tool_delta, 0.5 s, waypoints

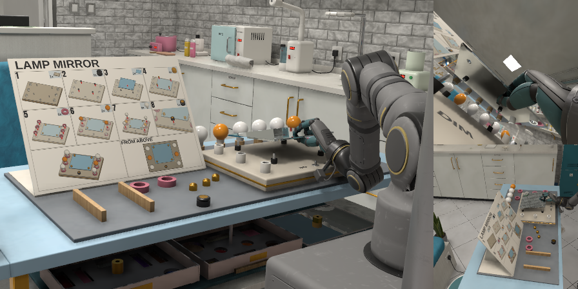R 211 294 1324, -57 27 78, -15 -96 23, 0, tips 13 33 104, 14 43 104, 5 39 56. Base. Camera 1234, 1 24 97, 100 -4 0

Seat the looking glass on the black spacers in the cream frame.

R499486503505501501500t506535478i506473481m500500498 B500500500
